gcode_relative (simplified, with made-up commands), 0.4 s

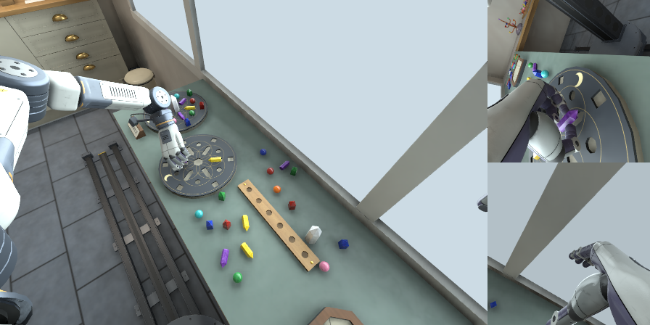R 641 -63 395, 0 0 -100, 100 0 0, 96, tips 15 -12 123, 21 106 124, 4 106 125, -13 107 122, -28 104 102. L 376 516 21, 28 -20 -94, 50 87 -4, 6, tips 17 -31 106, 18 -60 108, 6 -44 68, -10 -41 60, -22 -40 55. Camera 276 11 632, 35 49 -79, 81 -59 -1

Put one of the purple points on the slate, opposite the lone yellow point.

T2 G91 G1 X0.4 Y0.6 Z-2.9 A0.0 B0.0 C0.0 S3.3
